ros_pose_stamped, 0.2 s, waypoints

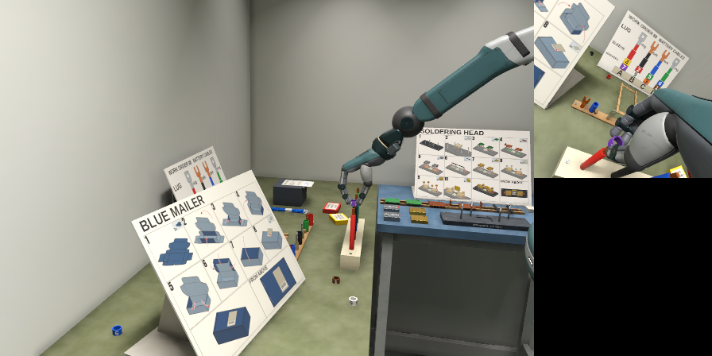R 559 44 998, 1 10 -99, 100 -9 0, 10, tips 15 34 124, 24 59 125, 6 59 125. Base. Camera 303 1157 1339, 40 -88 -25, -91 -41 0
pose: {position: {x: 0.5590, y: 0.0445, z: 0.9979}, orientation: {x: -0.737, y: -0.674, z: -0.038, w: 0.036}}
gripper: {position: 0.0101}
thumb: {thumb_x: 0.0155, thumb_y: 0.0340, thumb_z: 0.1243}
index: {index_x: 0.0245, index_y: 0.0589, index_z: 0.1254}
middle: {middle_x: 0.0062, middle_y: 0.0593, middle_z: 0.1252}
base: {forward: 0.0000, left: 0.0000, turn_left: 0.000}

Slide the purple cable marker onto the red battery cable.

pose: {position: {x: 0.5591, y: 0.0444, z: 0.9959}, orientation: {x: -0.737, y: -0.674, z: -0.038, w: 0.036}}
gripper: {position: 0.0000}
thumb: {thumb_x: 0.0168, thumb_y: 0.0455, thumb_z: 0.1206}
index: {index_x: 0.0230, index_y: 0.0539, index_z: 0.1236}
middle: {middle_x: 0.0060, middle_y: 0.0542, middle_z: 0.1231}
base: {forward: 0.0001, left: 0.0000, turn_left: 0.000}
